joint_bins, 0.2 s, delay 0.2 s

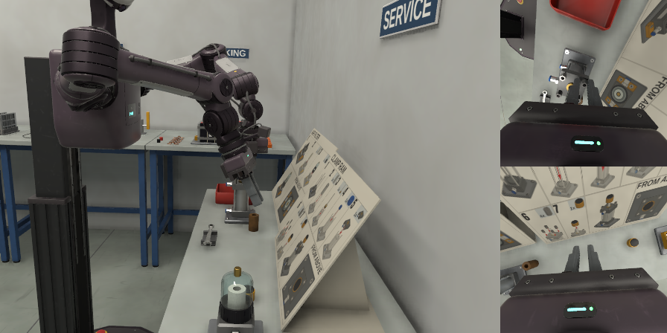R joints 121 65 -124 119 -65 -15 -30, 514 -301 164, 44 -8 -89, -18 -98 -1, 15. L joints 110 12 -114 89 -71 19 91, 492 21 143, 0 0 -100, 97 24 0, 14. Torso joints 763. Base. Camera 485 -1217 462, 1 97 -23, 100 0 4

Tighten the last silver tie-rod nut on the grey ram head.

128 128 128 128 128 128 129 35 128 129 128 128 128 128 205 32 128 128 128 128
